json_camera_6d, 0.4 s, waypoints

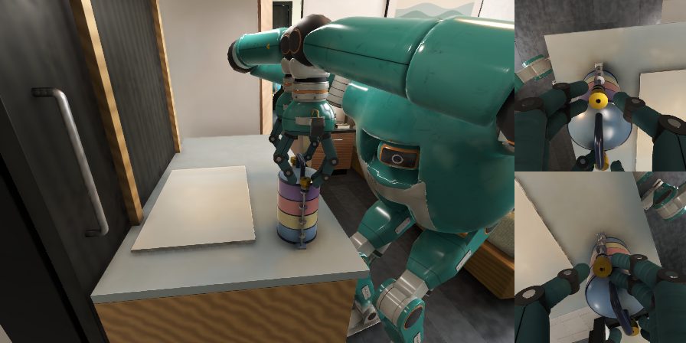R 86 -36 590, 1 91 41, 95 11 -28, 22, tips 0 -20 145, 12 20 146, -12 19 146. L 92 11 487, 2 91 41, -100 0 5, 27, tips 0 23 145, 12 -21 146, -12 -22 146. Base. Camera 1077, -2 -91 -41
{"right": {"position": [0.086, -0.036, 0.590], "rotation": [0.302, -0.394, 0.868, 0.953, 0.111, -0.281], "gripper": 0.022, "thumb": [0.000, -0.020, 0.145], "index": [0.012, 0.020, 0.146], "middle": [-0.012, 0.019, 0.146]}, "left": {"position": [0.092, 0.011, 0.487], "rotation": [-0.049, 0.408, -0.912, -0.999, -0.001, 0.053], "gripper": 0.027, "thumb": [0.000, 0.023, 0.145], "index": [0.012, -0.021, 0.146], "middle": [-0.012, -0.022, 0.146]}, "base": [0.000, 0.000, 0.000]}

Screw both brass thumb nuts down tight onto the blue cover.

{"right": {"position": [0.093, -0.092, 0.590], "rotation": [0.302, -0.393, 0.869, 0.953, 0.111, -0.281], "gripper": 0.057, "thumb": [0.000, -0.039, 0.145], "index": [0.012, 0.038, 0.146], "middle": [-0.012, 0.038, 0.146]}, "left": {"position": [0.111, -0.033, 0.456], "rotation": [-0.049, 0.408, -0.912, -0.999, -0.002, 0.053], "gripper": 0.058, "thumb": [0.000, 0.039, 0.145], "index": [0.012, -0.038, 0.146], "middle": [-0.012, -0.038, 0.146]}, "base": [0.000, 0.000, 0.000]}
